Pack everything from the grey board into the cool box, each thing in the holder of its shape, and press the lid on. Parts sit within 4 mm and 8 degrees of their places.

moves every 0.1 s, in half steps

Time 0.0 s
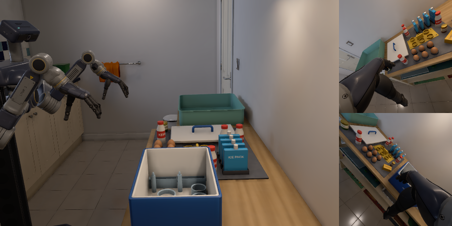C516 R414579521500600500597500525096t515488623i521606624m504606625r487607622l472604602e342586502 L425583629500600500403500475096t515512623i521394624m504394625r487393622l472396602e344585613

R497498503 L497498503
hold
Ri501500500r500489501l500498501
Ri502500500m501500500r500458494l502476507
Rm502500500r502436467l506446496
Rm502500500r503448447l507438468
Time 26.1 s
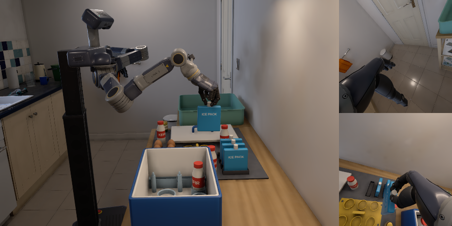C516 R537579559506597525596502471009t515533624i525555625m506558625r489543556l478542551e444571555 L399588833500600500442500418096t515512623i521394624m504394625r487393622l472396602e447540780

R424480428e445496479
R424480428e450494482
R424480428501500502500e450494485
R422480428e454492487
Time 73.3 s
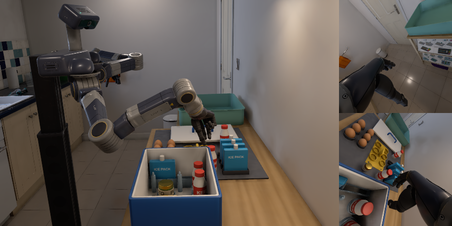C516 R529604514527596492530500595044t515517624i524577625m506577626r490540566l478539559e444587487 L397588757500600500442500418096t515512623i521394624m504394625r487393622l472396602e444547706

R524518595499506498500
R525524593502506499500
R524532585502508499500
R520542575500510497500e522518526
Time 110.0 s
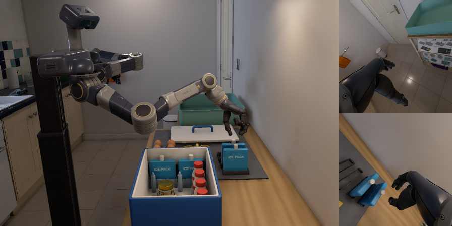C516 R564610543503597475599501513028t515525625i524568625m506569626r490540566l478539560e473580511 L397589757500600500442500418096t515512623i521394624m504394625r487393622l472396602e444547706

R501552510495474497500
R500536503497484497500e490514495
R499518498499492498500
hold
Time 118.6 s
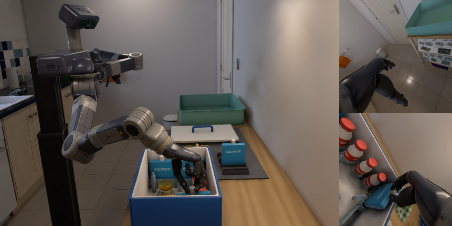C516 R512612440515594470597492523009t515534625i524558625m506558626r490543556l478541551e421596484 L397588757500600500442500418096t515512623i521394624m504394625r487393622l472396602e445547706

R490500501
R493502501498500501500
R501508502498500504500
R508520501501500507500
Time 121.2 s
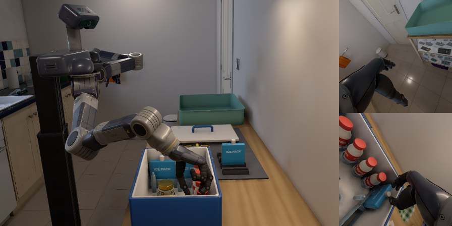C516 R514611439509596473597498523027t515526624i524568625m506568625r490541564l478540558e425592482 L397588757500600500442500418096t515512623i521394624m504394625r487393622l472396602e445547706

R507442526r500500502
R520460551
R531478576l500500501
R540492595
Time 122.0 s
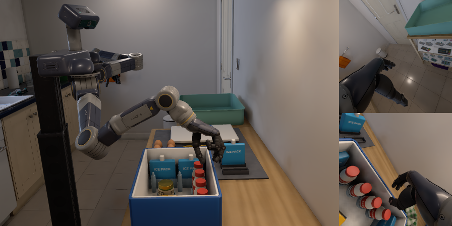C516 R529605474508596473597499523028t515525625i524568625m506568625r490541566l478539560e432592484 L397589757500600500442500418096t515512623i521394624m504394625r487393622l472396602e445547706

R542504604
R542502604
R542504604e548494519
R542504604
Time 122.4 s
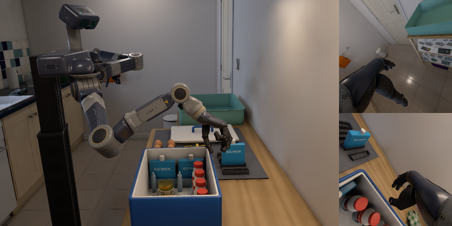C516 R539606497507596473597499523028t515525625i524568625m506568625r490541566l478539560e442593489 L397589757500600500442500418096t515512623i521394624m504394625r487393622l472396602e444547706

R541502602500498500500
R541502602
R541504602
R541504602e561484540
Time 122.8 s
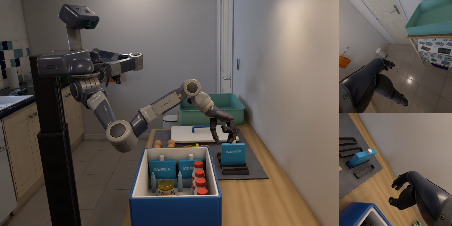C516 R548607519507596473597499523028t515525625i524568625m506568625r490541566l478539560e455591496 L397589757500600500442500418096t515512623i521394624m504394625r487393622l472396602e444547706

R541504602500500500500e562478544
R541504602
R541506602
R542510601
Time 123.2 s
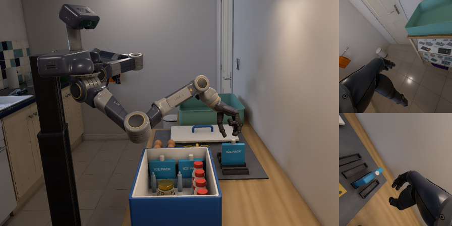C516 R558608542507596473597500523028t515525625i524568625m506568625r490541566l478539560e467587507 L397589757500600500442500418096t515512623i521394624m504394625r487393622l472396602e444547706

R540520595
R534530585
R522532555500500500500e521496540
R509530526e509500519
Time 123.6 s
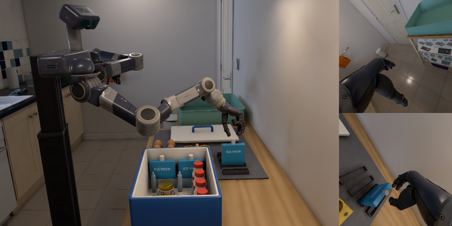C516 R565615558506596472597501523028t515525625i524568625m506568625r490541566l478540560e476586519 L397589758500600500442500418096t515512623i521394624m504394625r487393622l472396602e444547706

R501518504
hold
R497500497
hold
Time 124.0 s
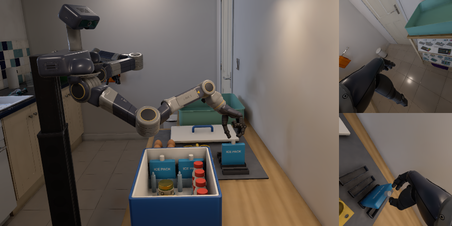C516 R565616558506596473597500523028t515525625i524568625m506568625r490541566l478539560e475586520 L396589757500600500442500418096t515512623i521394624m504394625r487393622l472396602e444547706

hold
hold
R499498496
R499500496
R499500496
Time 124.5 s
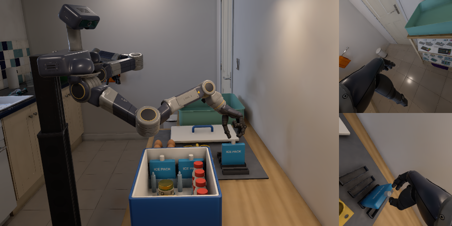C516 R565617558506596473597500523028t515525625i524568625m506568625r490541566l478540560e475586520 L396589757500600500442500418096t515512623i521394624m504394625r487393622l472396602e444547706

hold
hold
R496510498503498500500
R493520498t500505500i500497500m500496500
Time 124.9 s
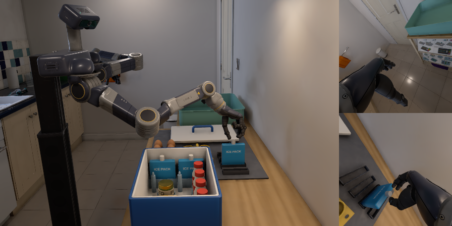C516 R565618558506596474597500524028t515525625i524568625m506568625r490541566l478540560e475587519 L396589757500600500442500418096t515512623i521394624m504394625r487393622l472396602e444547706

R493524498t500506500i500496500m500495500
R496524498t500506500m500495500
Rt500505500i500496500m500495500
R497504500t500505500i500496500m500495500
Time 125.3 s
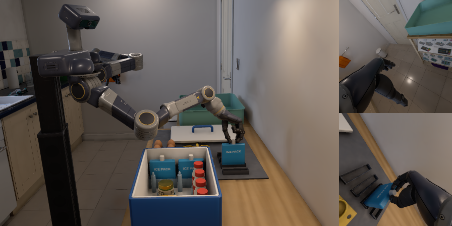C516 R564622558506596474597500524016t515532625i524563625m506562625r490541566l478540560e474590519 L397589757500600500442500418096t515512623i521394624m504394625r487393622l472396602e444547706

Rt500501500i500496500m500495500
R499500498t500500499i500496500m500495500
Ri500496500m500497500
Ri500495500m500500499
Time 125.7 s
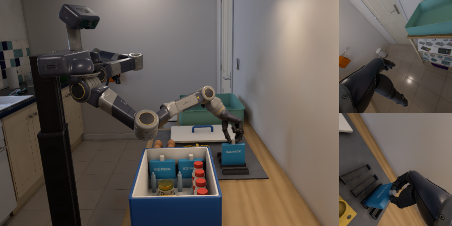C516 R565622558506596474597500524013t515531624i524559626m506558626r490541566l478539560e474590519 L397589757500600500442500418096t515512623i521394624m504394625r487393622l472396602e444547706

Rt501505499i500499500m500498499
Rt501512497i499497499m500495498r500500498l501500498
R496496498t502515496i499496498m500493498r500500497
R497486497i499495498l501500497
R499472498i499493498m500493497r500500497
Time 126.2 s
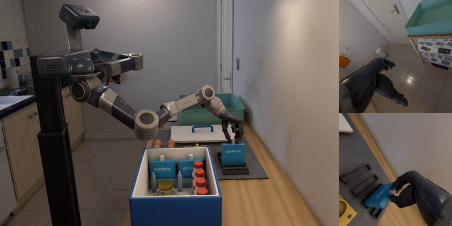C516 R564622558506596474597500524010t515533624i524559625m506557626r490541563l479540557e474589519 L397589757500600500442500418096t515512623i521394624m504394625r487393622l472396602e444547706

R499452498t501513496i498493497m500492496r500500497l500500498
R497440500t501515495i498492497l500500498
R499444498t501517495i498491497m499491496r500500497l500500498
R497458500t501518494l500501498
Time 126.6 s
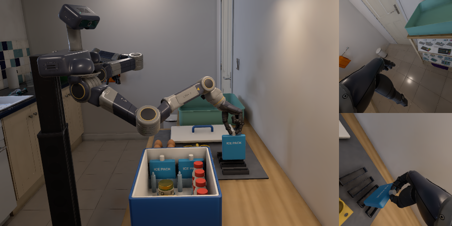C516 R565611558507596474597500524010t515533624i524559625m507557625r490541560l479540555e476585519 L396589757500600500442500418096t515512623i521394624m504394625r487393622l472396602e444547706

R496478498m499491496r500501497l500501498
Rl500501498
hold
Rr500501498l500501498
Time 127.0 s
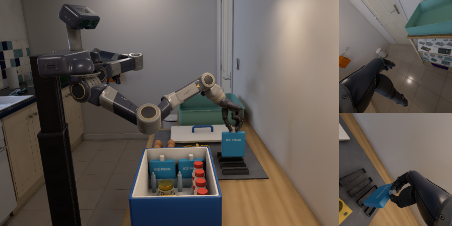C516 R564609558506596474597500524009t515534624i524559625m506557625r490541558l478541552e476584519 L397589757500600500442500418096t515512623i521394624m504394625r487393622l472396602e444547706

R499494498
R497482497
R496464495e507476496
R490436485
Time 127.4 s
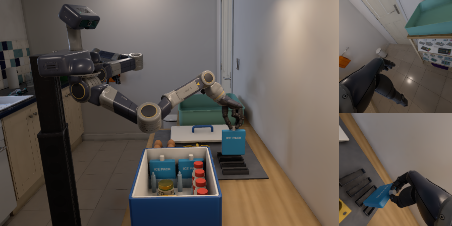C516 R564605557506596474597500524009t515534624i524559625m506557625r490542556l478542551e477581519 L397589757500600500442500418096t515512623i521394624m504394625r487393622l472396602e444547706

R481414474498500501500
R469412458500498503500
R462420443500498503500
R453434427e479478452
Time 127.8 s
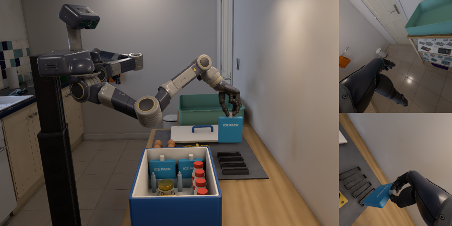C516 R560590551506596474597501525009t515534624i524559625m506557625r490542556l478542551e477574513 L397589757500600500442500418096t515512623i521394624m504394625r487393622l472396602e444547706

R448448421e471486445
R445462415500500503500e464494444
R443470412
R441476411500498503500
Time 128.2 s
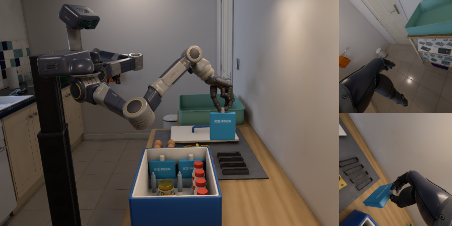C516 R547579531505596473597502525009t515534624i524559625m506557625r490542556l478542551e469573501 L396589757500600500442500418096t515512623i521394624m504394625r487393622l472396602e444547706

R438484410
R438490410
R441494411498500501500
R441496411e445508461
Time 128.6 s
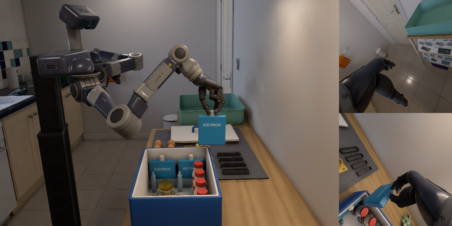C516 R534576512505596473596503526009t515534624i524559626m506557625r490542556l478542551e457577490 L396589757500600500442500418096t515512623i521394624m504394625r487393622l472396602e444547706

R441498411500500503500
R438500410
R438504410
R440504412498500501500
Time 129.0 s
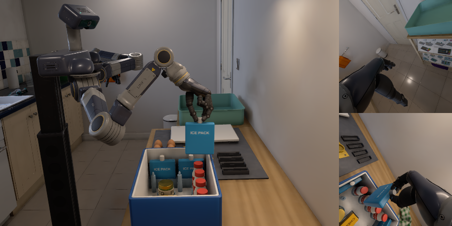C516 R521577492504596473596504526009t515534624i524559626m506557625r490542556l478542551e443581483 L397589757500600500442500418096t515512623i521394624m504394625r487393622l472396602e444547706

R441502411498498501500
R441502411e446504481
R440504412500500503500e446504483
R440502412e451500487
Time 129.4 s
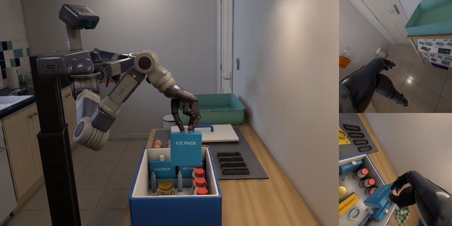C516 R509578473503596472596505527009t515534624i524559626m506557625r490542556l478542551e431583480 L397589757500600500442500418096t515512623i521394624m504394625r487393622l472396602e444547706

R440502412e455498488
R440502412498500501500e457496490
R441504414
R449512425498498501500
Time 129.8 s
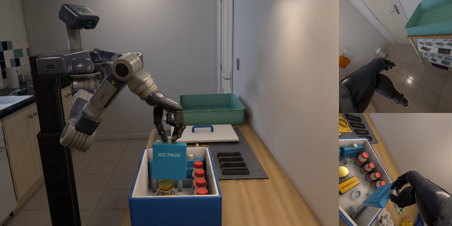C516 R496579453502596472596505527009t515534624i524559626m506557625r490542556l478542551e422582477 L397588757500600500442500418096t515512623i521394624m504394625r487393622l472396602e445547706

R459528440
R469556455500500503500
R477580467
R483594480498500501500
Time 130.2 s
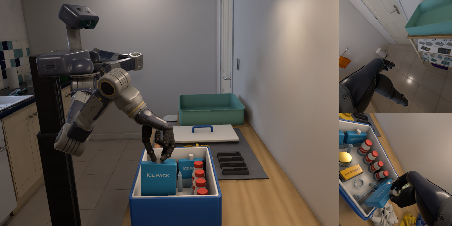C516 R489591443501596472596507528009t515534624i524559626m506557625r490542556l478542551e417588479 L397588757500600500442500418096t515512623i521394624m504394625r487393622l472396602e445547706

R491592489e477552525
R496568498
R496542501498500501500
R498518501
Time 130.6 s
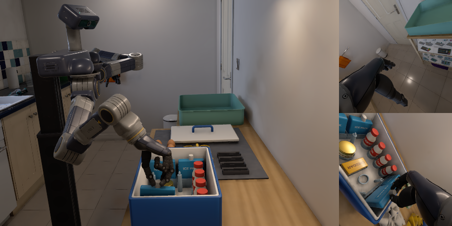C516 R488607441501596471596508528009t515534624i524559626m506557625r490542556l478542551e413597484 L397588757500600500442500418096t515512623i521394624m504394625r487393622l472396602e445547706

Rt500517494i498490496r499501500
hold
hold
hold
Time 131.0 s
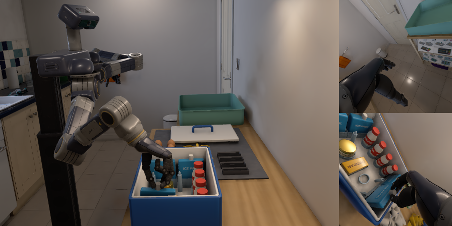C516 R488608441500596471596508528009t515534624i524559625m506557625r490543556l478542551e413597484 L397588757500600500442500418096t515512623i521394624m504394625r487393622l472396602e445547706

hold
R495496504
hold
hold
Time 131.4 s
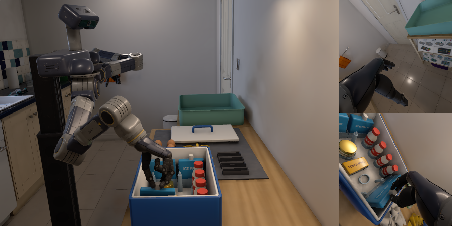C516 R488608442500596471596508528009t515534624i524559625m506557625r490543556l478542551e413597484 L397588757500600500442500418096t515512623i521394624m504394625r487393622l472396602e445547706

hold
R496498495
R495502491500502500500
R496508493
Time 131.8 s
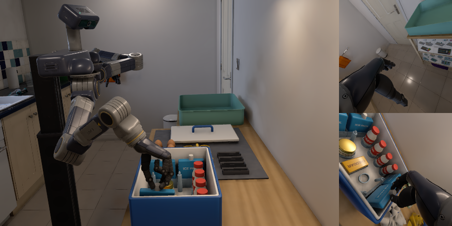C516 R488609440500596471596508527009t515534624i524559625m506557625r490543556l478542551e413597484 L397588757500600500442500418096t515512623i521394624m504394625r487393622l472396602e445547706

R496514498
R498512501498500501500
R500508503
R503504503
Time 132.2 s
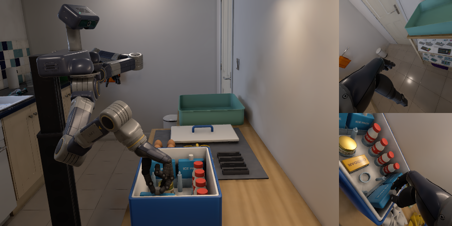C516 R488611440499596471596509527009t515534624i524559625m506557625r490543556l478542551e413599485 L397588757500600500442500418096t515512623i521394624m504394625r487393622l472396602e445547706

R506500500
R500502500500500497500
R493508501500500494500e500518513
R487520498501500492500e504532523
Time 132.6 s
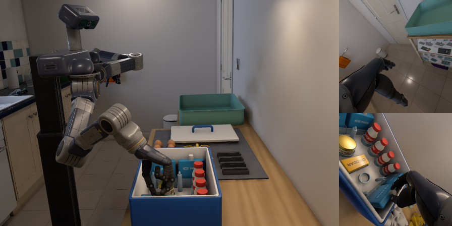C516 R488614440502596471596506527009t515534624i524559625m506557625r490543556l478542551e413601486 L397588757500600500442500418096t515512623i521394624m504394625r487393622l472396602e445547706

R485528497503500492500e506536529
R486530496505500493500e508532528
R489526496503500495500
R493516498
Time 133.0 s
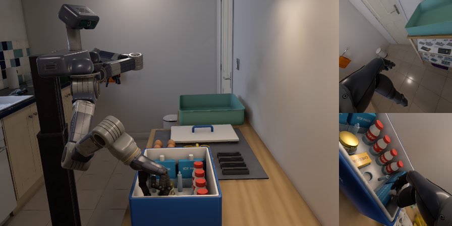C516 R486620439507596474596501527009t515534624i524559625m506557625r490543556l478542551e414607491 L397588757500600500442500418096t515512623i521394624m504394625r487393622l472396602e445547706

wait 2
R497498500t500513496i499493497m499494497
Rt500504499i500498499m500498499
Rt500499500i500501500m500501500
Rt500498500i500502500m500502500
Rt500497500i499503500m500503500
Rt500496500i500504500m500504500
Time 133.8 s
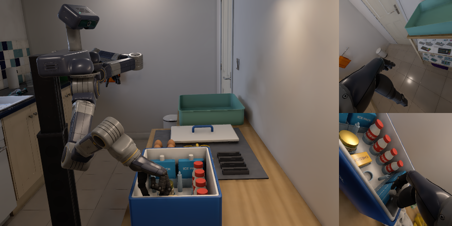C516 R486620439507596473596501527014t515531624i524561625m506559626r490543556l478542551e414607492 L397589757500600500442500418096t515512623i521394624m504394625r487393622l472396602e445547706

Ri500504500m500507500r500499502l500498504
Rt500499500i500502500m500505500r500498506l500499503
Rr500499504l501498506
hold
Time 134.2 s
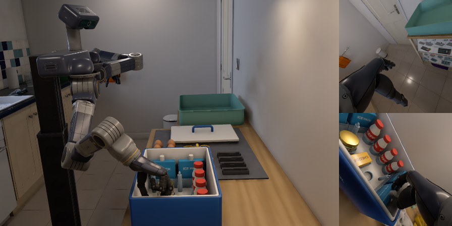C516 R486620439507596473596501527021t515529624i524565625m506565626r490541561l478540555e414607492 L397589757500600500442500418096t515512623i521394624m504394625r487393622l472396602e445547706

Rr500500502l500500503
R498486501l500500502
R497470500r500500502
R497450500r500500502
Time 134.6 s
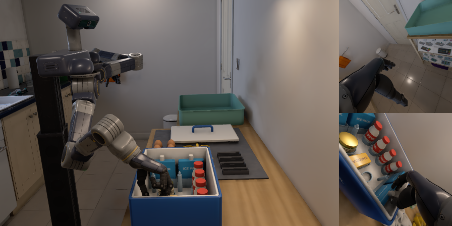C516 R486617439507596473596501527021t515529624i524565625m506565626r490541563l478539558e415606491 L397589757500600500442500418096t515512623i521394624m504394625r487393622l472396602e445547706

R497438500r500500502l501500501
R500444500r500500502l501500501
R498462501
R498482501502500499500r500499501
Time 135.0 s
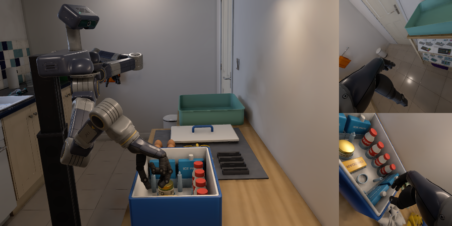C516 R486606439506596473596501527021t515529624i524565625m506565626r490541565l479539559e416601487 L396589757500600500442500418096t515512623i521394624m504394625r487393622l472396602e445547706

Rr500499501
R497498500
hold
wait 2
R497502500
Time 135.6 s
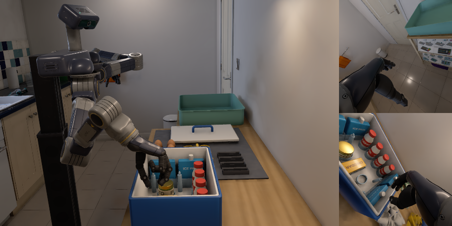C516 R486606439507596474596500527021t515529624i524565625m506565626r490540566l479539559e416601486 L397589757500600500442500418096t515512623i521394624m504394625r487393622l472396602e445547706

hold
hold
hold
R499500498 L497496500
Re497494503 L497490500e500490500
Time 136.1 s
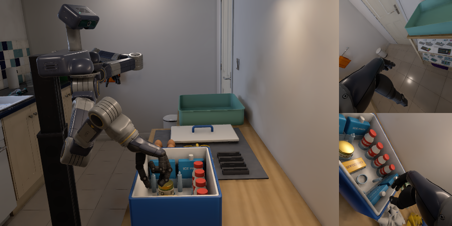C516 R486606439507596474596500527021t515529624i524565625m506565626r490540566l479539559e416601487 L397588757500600500442500418096t515512623i521394624m504394625r487393622l472396602e445547706

R498500501e495488507 L498480501e502480499
Re495486512 L498472501e502472499
R497500500e495484512 L497470500e502470499
Re496484511 L497470500e500470500
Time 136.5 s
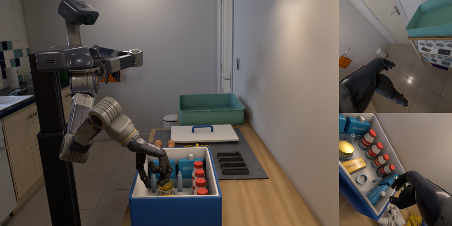C516 R486606439507596474596500527021t515529624i524565625m506565626r490540566l479539559e415598488 L397583757500600500442500418096t515512623i521394624m504394625r487393622l472396602e445541706

R497498500e498486510 L497474500e500472500
Re498488507 L497480500e500480500
Le502488499
hold
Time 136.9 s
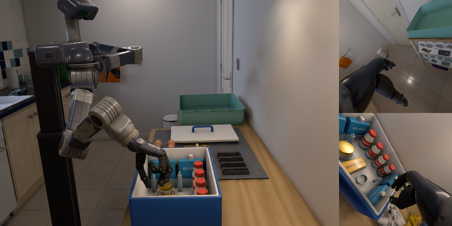C516 R486606439507596474596500527021t515529624i524565625m506565626r490540566l479539559e415595490 L396579757500600500442500418096t515512623i521394624m504394625r487393622l472396602e445537706

hold
hold
hold
R497500500 L498494501
Re500494506 L498486501e500490500
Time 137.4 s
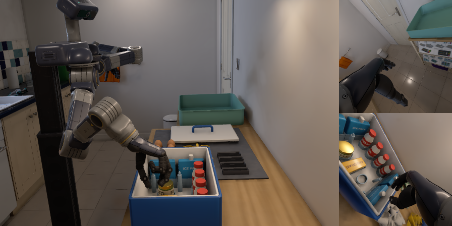C516 R486606439507596474596500527021t515529624i524565625m506565626r490540566l479539559e415595490 L397578757500600500442500418096t515512623i521394624m504394625r487393622l472396602e445537706

Re498486510 L497476500e500478500
Re498482513 L497472500e500470500
Re498482513 L497470500e500470500
Re499482511 L497470500e502470499
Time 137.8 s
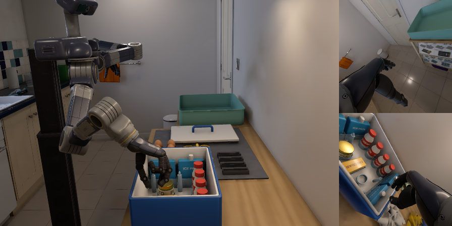C516 R486606439507596474596500527021t515529624i524565625m506565626r490540566l479539559e414592492 L397572757500600500442500418096t515512623i521394624m504394625r487393622l472396602e445531706

R498498501e498484510 L497474500e500474500
Re500488506 L497484500e500484500
hold
hold
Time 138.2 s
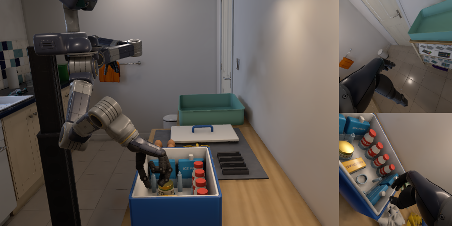C516 R486606439507596474596500527021t515529624i524565625m506565626r490540566l479539559e414589494 L396569757500600500442500418096t515512623i521394624m504394625r487393622l472396602e445527706

hold
hold
R500484506501500502500t500495500i500505500m500504500e510498499
R502472514503498500500t500487500i500513500m500513500e520500501
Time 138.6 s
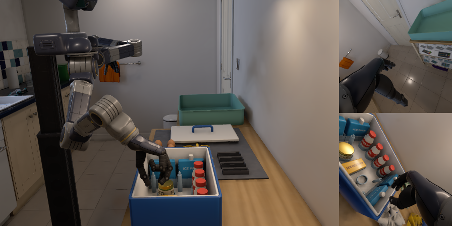C516 R486605440507596474596501527023t515528624i524565625m506566626r490540566l479539559e415589494 L396569757500600500442500418096t515512623i521394624m504394625r487393622l472396602e445527706

R510468542504498502500
R517470572507498502500
R522478589
R524488598504500502500
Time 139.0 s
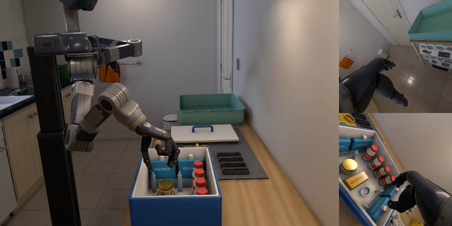C516 R490599456506597478596500528047t515516624i524577625m506578626r490540566l479539559e418592497 L396569757500600500442500418096t515512623i521394624m504394625r487393622l472396602e445527706

R524496601505498503500
R525500600506498500500
R525502600506498500500e506522529
R525504600507498502500e503514521
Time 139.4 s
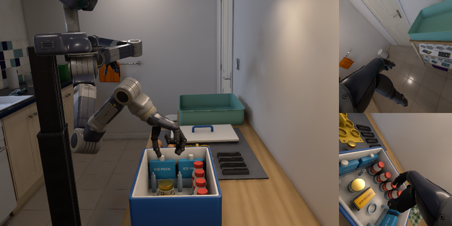C516 R495599475505598481596500529047t515516624i524578625m506578626r490540566l479539559e420598504 L396569757500600500442500418096t515512623i521394624m504394625r487393622l472396602e445527706

R525502600507498502500e506512522
R525502600506498500500e512514524
R524504601506498500500
R525508600506498500500
